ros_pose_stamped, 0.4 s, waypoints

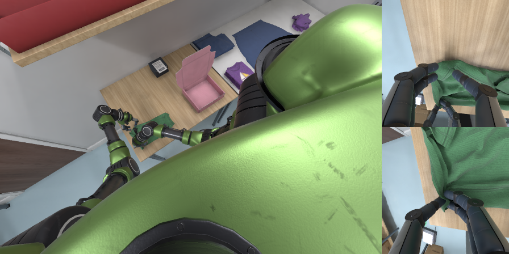R 399 167 829, 10 28 -96, 1 -96 -28, 0, tips 0 -7 146, 12 6 147, -12 7 148. L 542 153 849, -10 9 -99, -7 -99 -8, 26, tips 0 22 145, 12 -21 146, -12 -22 147. Base. Camera 77 -28 1700, 26 -18 -95, -56 -83 0
right_pose: {position: {x: 0.3992, y: 0.1669, z: 0.8290}, orientation: {x: -0.989, y: 0.000, z: -0.051, w: 0.140}}
right_gripper: {position: 0.0000}
right_thumb: {thumb_x: 0.0000, thumb_y: -0.0071, thumb_z: 0.1462}
right_index: {index_x: 0.0115, index_y: 0.0060, index_z: 0.1473}
right_middle: {middle_x: -0.0115, middle_y: 0.0072, middle_z: 0.1477}
left_pose: {position: {x: 0.5422, y: 0.1530, z: 0.8490}, orientation: {x: -0.997, y: 0.033, z: 0.054, w: 0.042}}
left_gripper: {position: 0.0265}
left_thumb: {thumb_x: 0.0000, thumb_y: 0.0222, thumb_z: 0.1452}
left_index: {index_x: 0.0115, index_y: -0.0212, index_z: 0.1464}
left_middle: {middle_x: -0.0115, middle_y: -0.0216, middle_z: 0.1466}
base: {forward: 0.0000, left: 0.0000, turn_left: 0.000}

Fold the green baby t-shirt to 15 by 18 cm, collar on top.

right_pose: {position: {x: 0.3991, y: 0.1669, z: 0.8288}, orientation: {x: -0.989, y: 0.000, z: -0.051, w: 0.140}}
right_thumb: {thumb_x: 0.0000, thumb_y: 0.0206, thumb_z: 0.1295}
right_index: {index_x: 0.0115, index_y: -0.0159, index_z: 0.1358}
right_middle: {middle_x: -0.0115, middle_y: -0.0153, middle_z: 0.1361}
left_pose: {position: {x: 0.5258, y: 0.1567, z: 0.8435}, orientation: {x: -0.998, y: 0.037, z: 0.046, w: 0.032}}
left_thumb: {thumb_x: 0.0000, thumb_y: 0.0231, thumb_z: 0.1460}
left_index: {index_x: 0.0115, index_y: -0.0210, index_z: 0.1463}
left_middle: {middle_x: -0.0115, middle_y: -0.0213, middle_z: 0.1465}
